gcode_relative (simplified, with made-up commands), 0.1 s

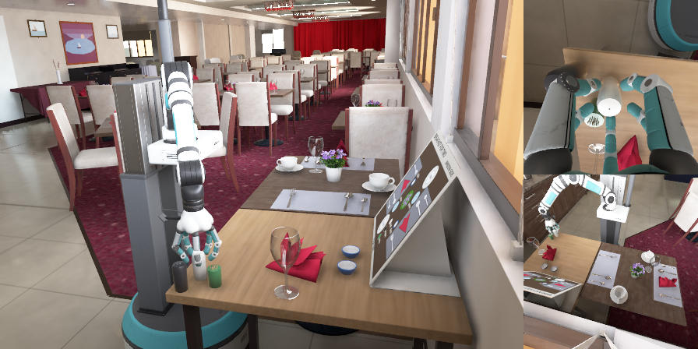R 376 -558 74, 0 0 -100, 75 67 0, 57, tips 0 -37 147, 35 -11 146, 21 30 147, -21 29 147, -35 -12 146. Base. Camera 885 -1552 659, -28 91 -30, 96 28 -4

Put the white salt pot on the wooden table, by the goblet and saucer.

G91 G1 X0.3 Y-0.1 Z-0.6 A0.0 B0.0 C0.0 S57.6
